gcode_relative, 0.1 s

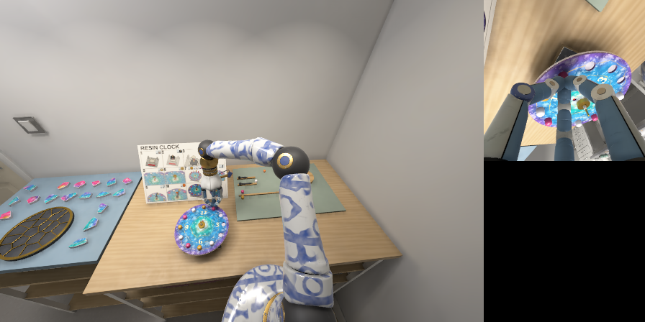R 469 224 102, -29 1 -96, -96 0 29, 0, tips 0 -7 146, 6 4 147, -6 3 147. Base. Camera 26 144 703, 77 -8 -64, -10 -99 0

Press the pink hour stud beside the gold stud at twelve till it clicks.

G91 G1 X9.1 Y-10.7 Z2.6 A-1.5 B-1.1 C-6.6 S19.2
M100 (thumb) 0.0 -5.6 0.2
M100 (index) 6.0 3.7 0.8
M100 (middle) -6.0 3.8 0.9
